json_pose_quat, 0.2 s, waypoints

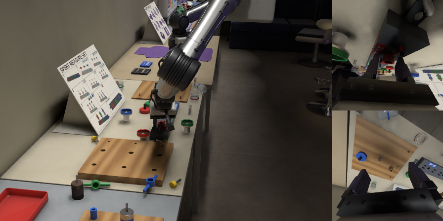R 297 -379 187, 0 0 -100, -58 81 0, 94. L 296 119 51, 13 -49 -86, 96 27 0, 41. Base. Camera 57 1659 701, 13 -92 -36, -99 -15 2
{"right": {"position": [0.297, -0.379, 0.187], "rotation": [0.001, 0.305, -0.952, 0.001], "gripper": 0.094}, "left": {"position": [0.296, 0.119, 0.051], "rotation": [0.207, 0.583, 0.769, -0.160], "gripper": 0.041}, "base": [0.000, 0.000, 0.000]}

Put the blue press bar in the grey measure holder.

{"right": {"position": [0.297, -0.379, 0.188]}, "left": {"position": [0.297, 0.157, 0.091], "rotation": [0.199, 0.555, 0.796, -0.141], "gripper": 0.048}}
